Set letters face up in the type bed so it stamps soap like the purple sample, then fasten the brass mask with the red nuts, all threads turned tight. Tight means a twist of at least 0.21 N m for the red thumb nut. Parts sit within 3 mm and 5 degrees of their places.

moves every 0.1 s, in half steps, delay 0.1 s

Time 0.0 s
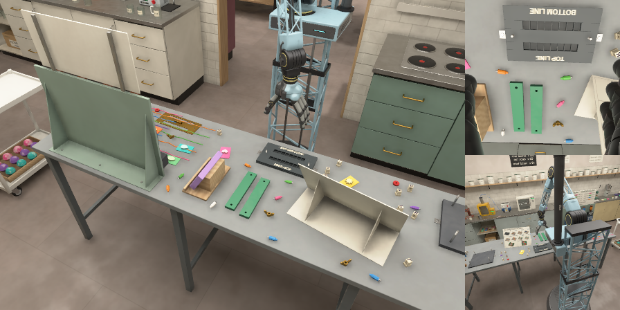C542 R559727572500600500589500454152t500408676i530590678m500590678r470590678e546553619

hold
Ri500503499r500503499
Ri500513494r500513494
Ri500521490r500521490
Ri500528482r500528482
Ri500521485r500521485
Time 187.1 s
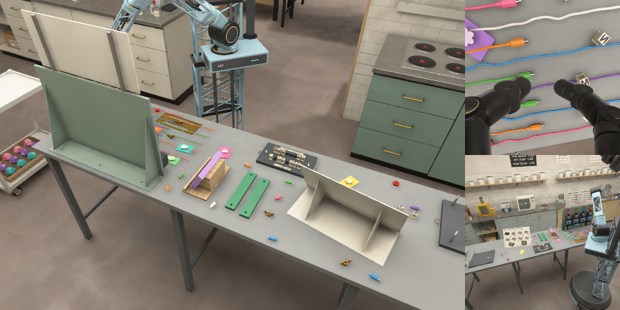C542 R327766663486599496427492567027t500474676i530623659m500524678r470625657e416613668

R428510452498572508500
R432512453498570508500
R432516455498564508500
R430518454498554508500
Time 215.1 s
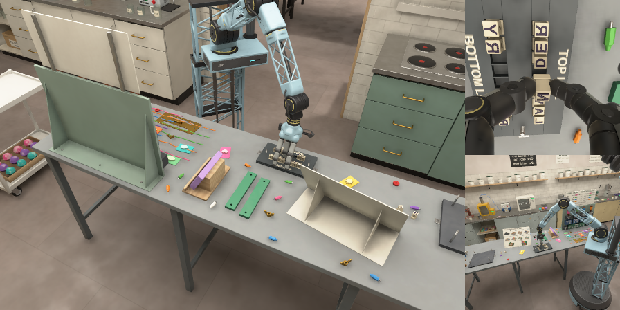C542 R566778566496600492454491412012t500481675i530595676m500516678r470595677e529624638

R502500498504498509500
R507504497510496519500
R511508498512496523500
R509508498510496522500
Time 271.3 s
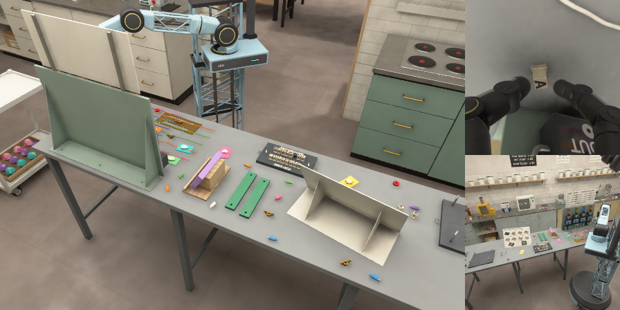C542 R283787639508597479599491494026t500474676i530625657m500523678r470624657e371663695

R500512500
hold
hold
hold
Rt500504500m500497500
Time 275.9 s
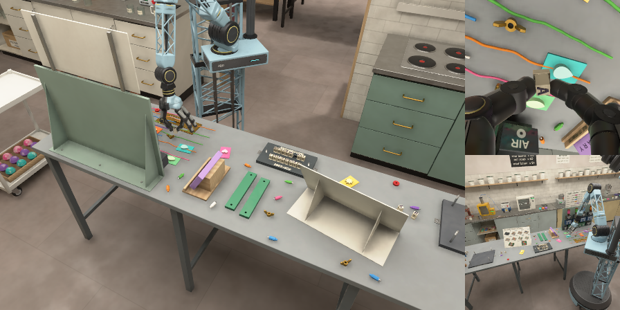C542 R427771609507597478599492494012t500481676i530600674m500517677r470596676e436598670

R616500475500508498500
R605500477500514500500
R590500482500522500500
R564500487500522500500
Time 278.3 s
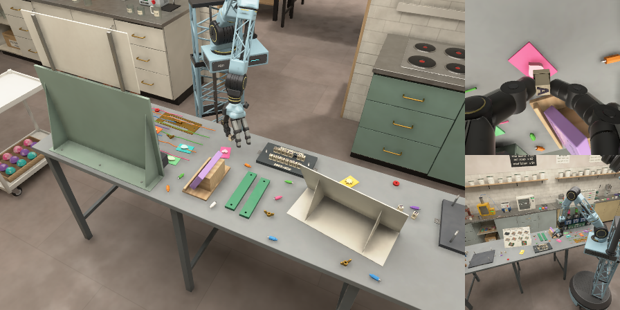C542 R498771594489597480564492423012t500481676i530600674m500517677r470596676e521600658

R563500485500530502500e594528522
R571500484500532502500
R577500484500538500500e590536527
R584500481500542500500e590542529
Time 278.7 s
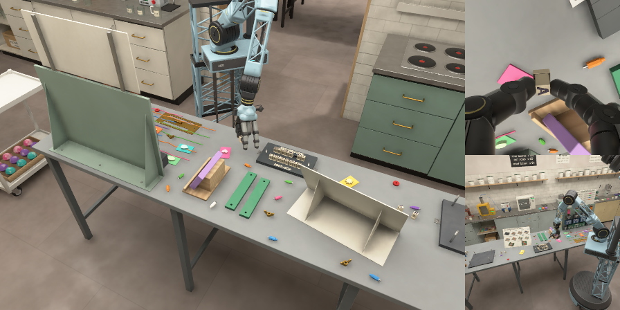C542 R512771591485597483545492411012t500481676i530600674m500517677r470596676e541606662

R592500479500544502500e597550533
R601502478500548502500e605562536
R609502476498554500500e603570536
R618502472498558500500e595580532
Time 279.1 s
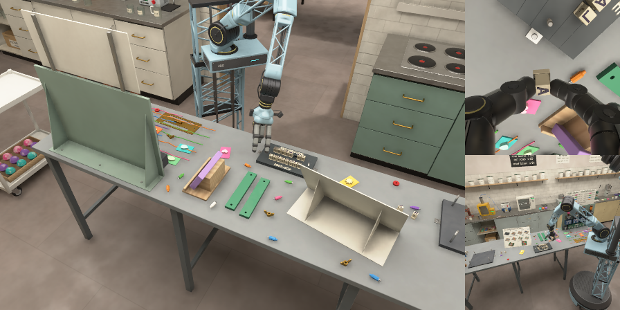C542 R531771587480597489513492401012t500481676i530600674m500517677r470596676e561617669

R627500470500562500500e585584524
R629504470500562500500e571588513
R627508472500558500500e555584501
R609516476500542498500e538574494
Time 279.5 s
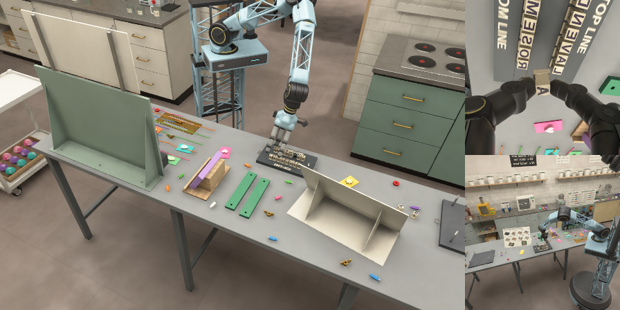C542 R558771581477597499468491406012t500481676i530600674m500517677r470596676e580635674

R588522480498526498500
R552530486498512498500
R524532493
R505520497500500498500
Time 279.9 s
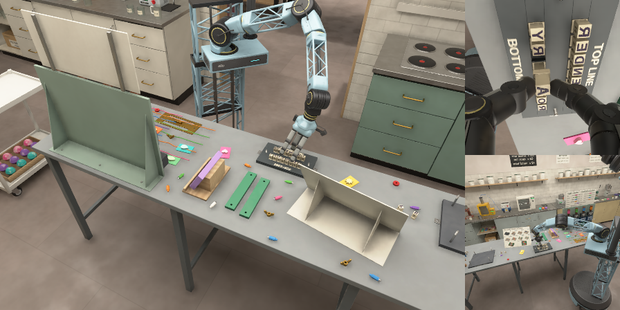C542 R577776577477597504447491415012t500481676i530600674m500517677r470596676e587649673

R498506498
hold
hold
hold
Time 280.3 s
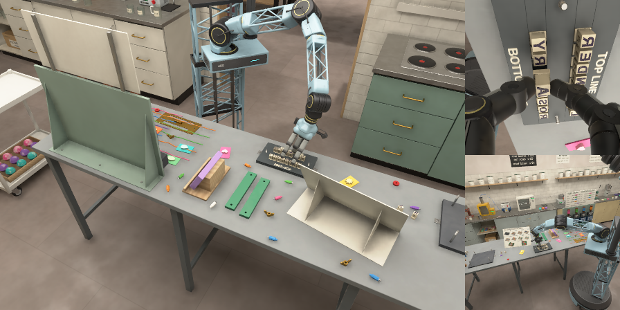C542 R578779577477597504447491415012t500481676i530600674m500517677r470596676e587650672

hold
R498500502
hold
hold
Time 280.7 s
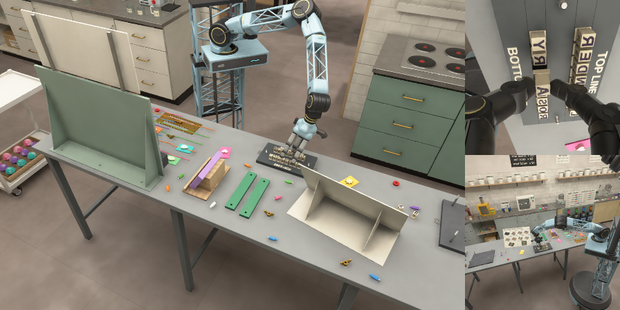C542 R578779577478597504447491415012t500481676i530600674m500517677r470596676e587650672

hold
R500512500500498500500
R500522502500496500500
R498526502
R498520502
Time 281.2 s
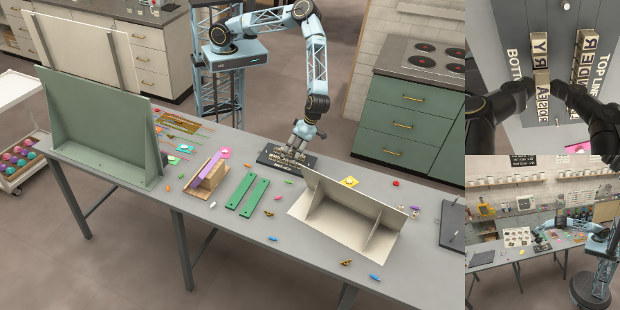C542 R578781577478597504449491415012t500481676i530600674m500517677r470596676e587651672

R500514500
R500510498
R500508500
R498508500
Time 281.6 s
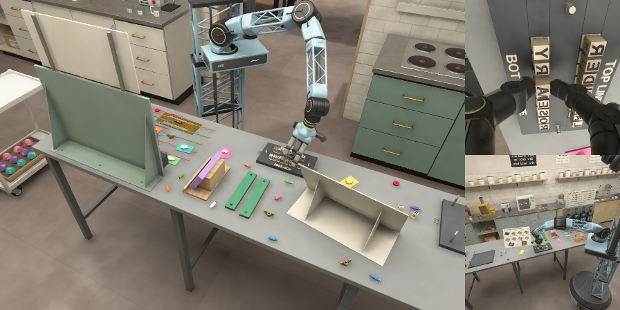C542 R578785577477597504449491414012t500481676i530600674m500517677r470596676e587653671

R500508500
R500510500
R498510500
R498510500
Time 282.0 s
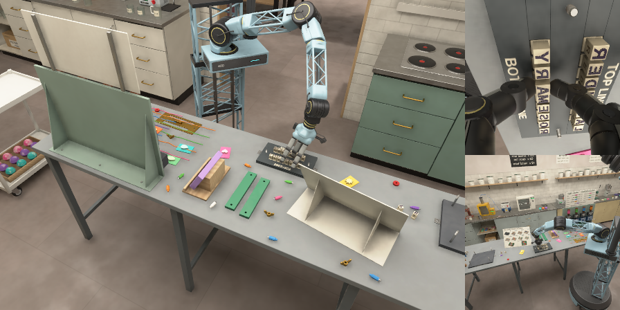C542 R578787577478597504449491415012t500481676i530600674m500517677r470596676e587654670

hold
hold
Rt500506498m500492498r500499500
Rt500502499m500497499
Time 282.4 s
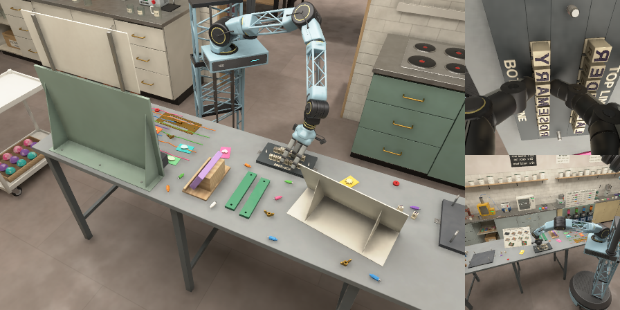C542 R578787577478597504449492414012t500482676i530600674m500517677r470596676e587655670

Rt500499500m500500499r500501500
Rm500500499r500501500
Rt500499500m500500499
Rt500498500m500501500
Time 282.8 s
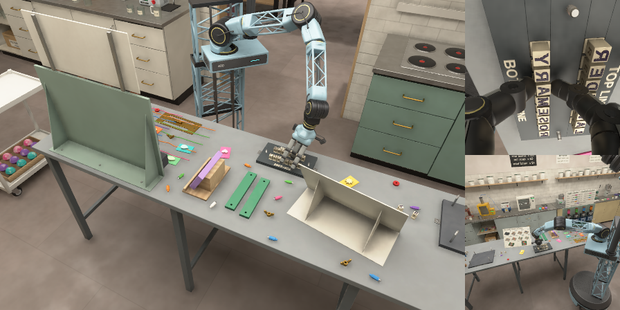C542 R578788577478597504449492414014t500481675i530600674m500519678r470596676e587655670

Rt500496500m500503500
Rt500493500m500504500
Rt500493501
Rt500493501m500501500
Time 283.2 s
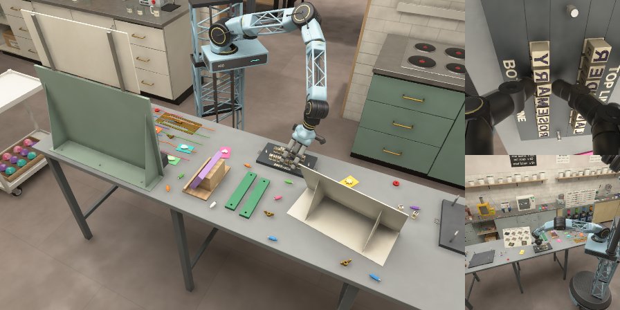C542 R577788577478597504449491415018t500479675i530600674m500521678r470596676e587655670

Rt500494501
hold
R500500502t500495501
R500488502t500496502
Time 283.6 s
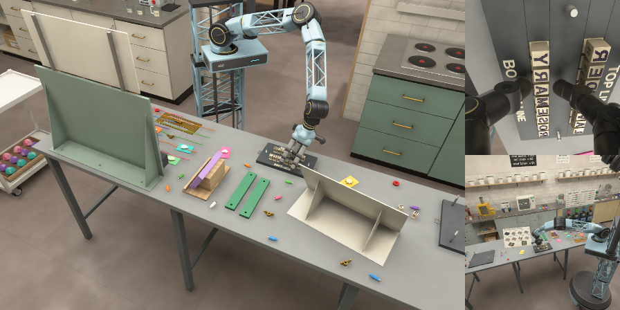C542 R577787577478597504449491415024t500475675i530600674m500523677r470596676e587655670

R500474502e502488511
R500456500t500500501i500509494r500511494e501478515
R500446500t500502499i500514491m500501500r500517490e497470516
R500448500t500503499i500518487r500517490
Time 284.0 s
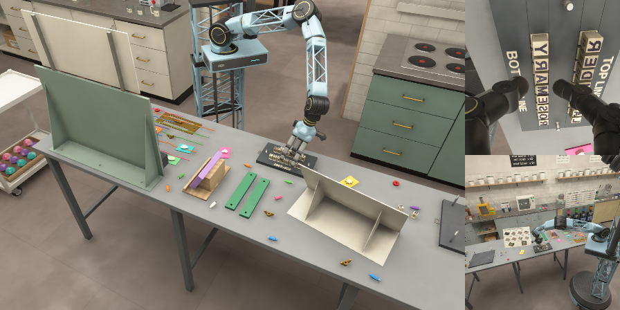C542 R578781577478597503449491415027t500472677i530604672m500522677r470600674e587652672

R500464500i500515489r500516489
R500480498t500501500i500511491r500513490
Ri500507494r500510492
Rr500507494
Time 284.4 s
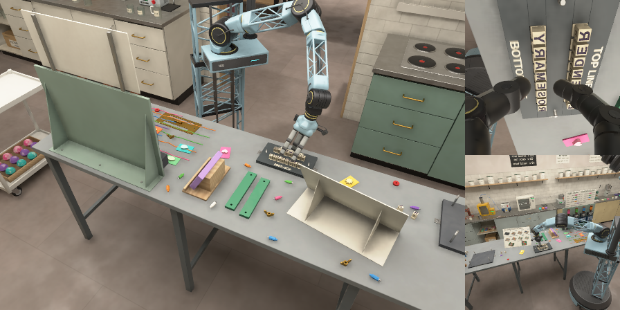C542 R578774577478597503449491415026t500474676i530621660m500523678r470619661e586647674

Ri500502498
Rm500501501
Rt500491504m500510504
Rt500470507i500501500m500531506
Rt500447504m500547503
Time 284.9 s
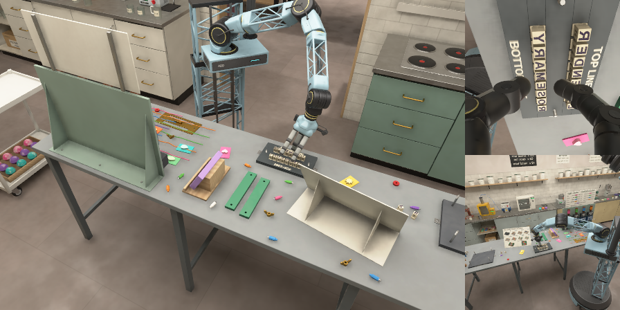C542 R578774577478597504449491415029t500473676i530624657m500525679r470624657e586647673

Rt500442497m500556497
Rt500459494m500541494
hold
Rt500488496
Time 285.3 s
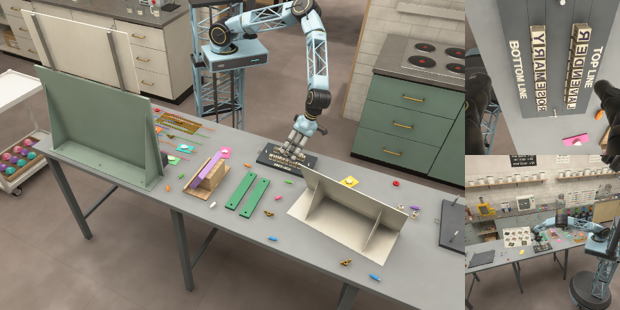C542 R578774577478597504449491415140t500418680i530625657m500582681r470625657e586647673

Rt500492497
R500496500t500498499m500498500
R500482500t500504499m500495500
R495466503t500508500m500491500
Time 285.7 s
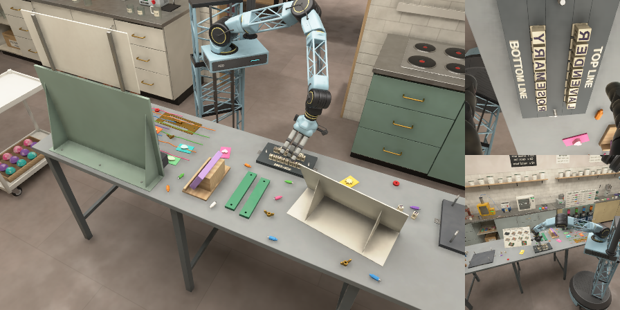C542 R578774577478597504449491415152t500408676i530625657m500589678r470625657e586647673

R472456515500496500500t500510500m500490500
R447456528500490498500t500511500m500489500
R415470543500472498500t500510500m500490500e471424529
R392488555498454498500t500507500m500489500e457412528
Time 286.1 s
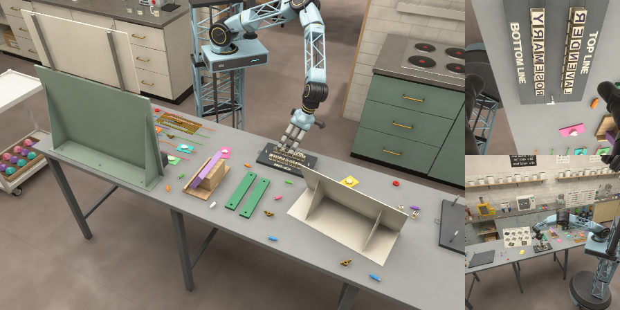C542 R572766580478598503452492413135t500419676i530625657m500577678r470625657e583638677

R388498558499440496500t500506500m500489500e439406516
R388500556501434496500t500506500m500489500
R395504551500436498500t500507499m500489500
R402504549500440498500t500508499m500489500
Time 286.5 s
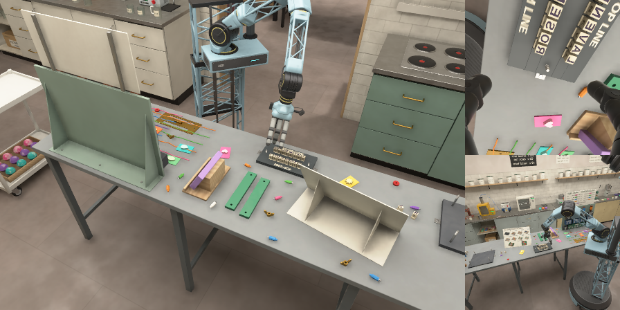C542 R549765591482598494491492401114t500427677i530625657m500564678r470625657e570618680

R408504548502442498500t500508499m500488500
R415504543503448497500t500508500m500488500
R423504537503454497500t500509500m500488495e406454472
R432502531502458498500t500509500m500488489
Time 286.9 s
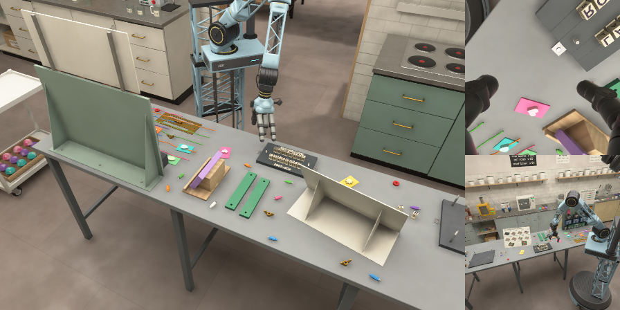C542 R529766601489599488534492406092t500435676i530625657m500551678r470625657e548602675

R440502530502462498500t500510500m500489485
R443502527502466498500t500510500m500490486
R444502525504468499500t500510499m500491492
R448502524504470499500t500510494m500490496
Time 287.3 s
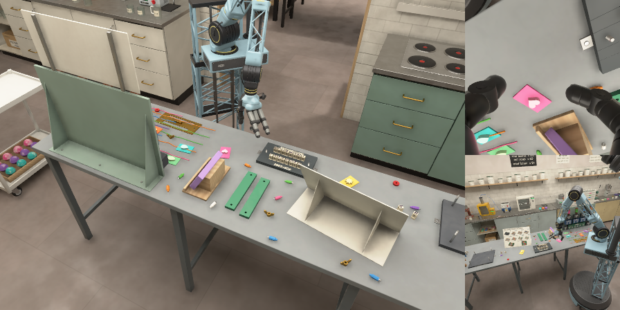C542 R516766607494599486560493420067t500445676i530625657m500536664r470625657e529595670

R452502525502470498500t500511489m500490499
R452502525502470498500t500511485m500494500
R450502524502470498500t500510486m500495500
R450502524502470498500t500510491
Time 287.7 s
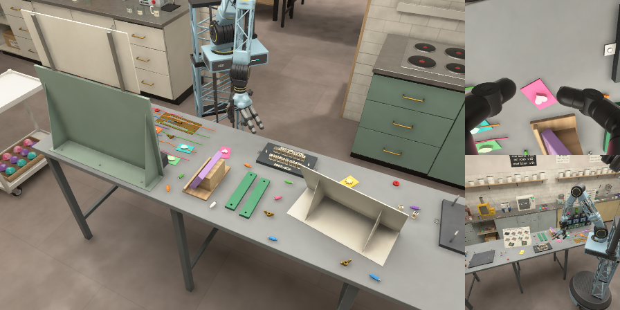C542 R505767613497599487577494436042t500459667i530625657m500525660r470625657e512591667

R450502524502470498500t500508496
R449502526502468498500t500507500
R448502524502468498500t500506501
R446502523502468500500t500506501
